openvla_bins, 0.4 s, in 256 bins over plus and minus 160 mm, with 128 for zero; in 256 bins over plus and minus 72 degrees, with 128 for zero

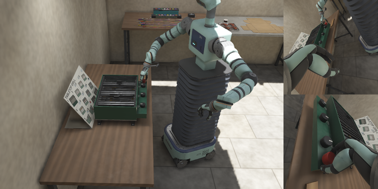R 18 -112 1936, -1 80 61, -64 46 -62, 26, tips 13 13 104, 12 66 105, 5 37 60. L 366 130 1377, -1 80 60, 64 46 -62, 26, tips 13 -20 105, 18 -58 105, 4 -59 105. Base. Camera 1176, 1 -81 -59

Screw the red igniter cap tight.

127 128 128 129 55 74 83 128 128 128 128 128 128 128 128 128 128 128 128 128 128 128 82 128 128 128 128 128 128 128 128 128 128 128 128
